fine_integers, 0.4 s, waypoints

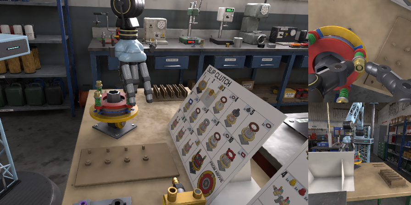R 710 103 1028, 0 0 -100, 71 -70 0, 15, tips 0 -21 175, 30 99 175, 0 18 178, -30 100 175. Base. Camera 991 -570 1308, -24 88 -41, 96 28 4
70958,10287,102814,-28987,-12075,22,1541,0,-2080,17515,3034,9930,17490,0,1791,17756,-3034,9989,17466,0,0,0

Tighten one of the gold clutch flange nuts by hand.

70917,10275,103301,-28948,-12121,117,1932,0,-2454,17470,3034,10016,17448,0,2133,17718,-3034,10073,17425,0,8,-1
